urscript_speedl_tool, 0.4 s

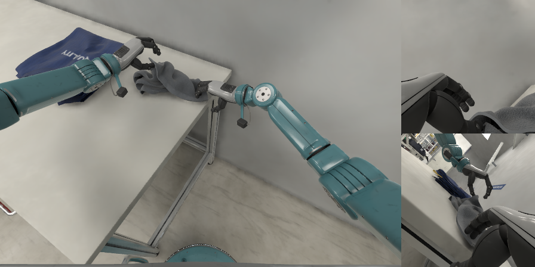R 20 497 468, -41 87 28, -71 -50 49, 58, tips 15 11 124, 21 83 125, 4 83 125. L -157 393 571, 48 67 58, -42 75 -51, 28, tips 15 -24 124, 21 -68 125, 4 -67 125. Base. Head 0 56. Camera 1296, 0 83 56, 100 0 0

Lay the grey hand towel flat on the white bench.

speedl(in_tool([-0.002, -0.005, 0.004, 0.00, 0.00, 0.00]), a=5) # right
rq_move(102) # right
set_thumb([0.000, 0.000, 0.000]) # right
set_index([0.000, 0.000, 0.000]) # right
set_middle([0.002, 0.000, 0.000]) # right
speedl(in_tool([-0.001, 0.009, -0.003, 0.00, 0.00, 0.00]), a=5) # left
rq_move(211) # left
set_thumb([0.000, -0.008, 0.000]) # left
set_index([0.000, 0.011, 0.000]) # left
set_middle([0.000, 0.012, 0.000]) # left
set_base([0.000, 0.000, 0.000])
set_head([0.00, 0.00])
